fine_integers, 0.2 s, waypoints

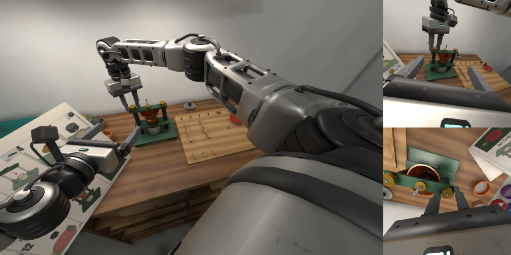R 596 -196 185, 0 1 -100, 0 100 1, 34. L 431 -88 241, 63 -76 -17, -77 -64 0, 106. Base. Head -44 44. Camera 99 -57 501, 52 -50 -69, -70 -72 0
59618,-19575,18489,24,31396,79,3400,43098,-8814,24094,18652,-8657,15685,10577,0,0,0,-7685,7677

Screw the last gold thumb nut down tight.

59645,-19595,18489,48,31396,78,0,43095,-8833,24089,18652,-8657,15684,10577,0,-1,-3,-7677,7673
